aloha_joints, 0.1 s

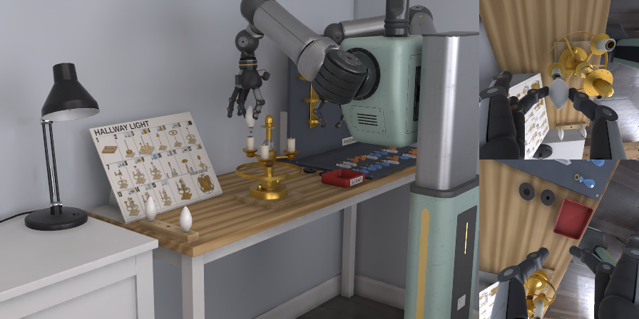R joints 127 55 -126 113 -79 17 -61, 481 -336 214, 0 -1 -100, -92 -39 0, 33, tips 0 -26 145, 23 103 129, 0 24 146, -23 100 132. L joints 121 -4 -121 67 -72 45 153, 581 -23 275, -6 -1 -100, -99 11 6, 26, tips 0 22 144, 23 -80 145, 0 -22 146, -23 -77 145. Torso joints 696. Base. Camera -858 1639 630, 65 -73 -23, -75 -67 0
[2.117, -0.078, -2.118, 1.173, -1.258, 0.781, 2.668, 0.21, 0.000, 0.022, 0.144, 0.023, -0.080, 0.145, 0.000, -0.022, 0.146, -0.023, -0.077, 0.145, 2.224, 0.968, -2.200, 1.967, -1.376, 0.292, -1.058, 0.26, 0.000, -0.026, 0.145, 0.023, 0.103, 0.129, 0.000, 0.024, 0.146, -0.023, 0.100, 0.132, 0.696, 0.000, 0.000, 0.000]

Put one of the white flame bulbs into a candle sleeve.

[2.110, -0.063, -2.108, 1.197, -1.249, 0.749, 2.684, 0.09, 0.000, 0.013, 0.142, 0.023, -0.079, 0.145, 0.000, -0.008, 0.142, -0.023, -0.077, 0.145, 2.224, 0.967, -2.199, 1.967, -1.376, 0.292, -1.057, 0.26, 0.000, -0.026, 0.145, 0.023, 0.103, 0.129, 0.000, 0.025, 0.146, -0.023, 0.102, 0.129, 0.696, 0.000, 0.000, 0.000]
